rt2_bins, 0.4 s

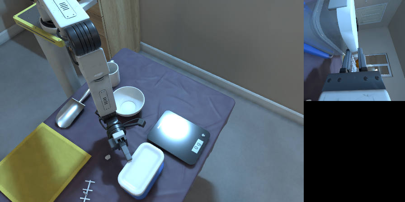R 595 -237 816, 87 -49 -5, 3 -4 100, 16. Camera 806 -425 1557, -31 48 -82, 84 55 1

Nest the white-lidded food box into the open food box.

0 128 128 128 128 128 128 131
